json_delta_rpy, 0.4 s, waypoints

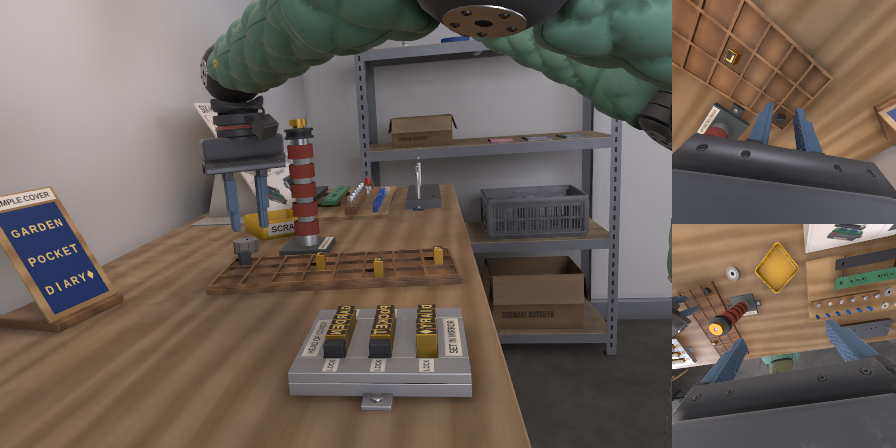R 766 -233 329, 0 0 -100, 0 -100 0, 110. L 823 71 84, 0 1 -100, 91 42 0, 29. Camera 610 861 234, 11 -97 -20, -99 -10 -7

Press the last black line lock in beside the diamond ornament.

{"right": {"position": {"x": -0.1, "y": 0.0, "z": 0.2}, "rotation": {"roll": 0.0, "pitch": -0.1, "yaw": 0.0}}, "left": {"position": {"x": 22.0, "y": -37.0, "z": -19.8}, "rotation": {"roll": -0.4, "pitch": -0.3, "yaw": 6.0}}}
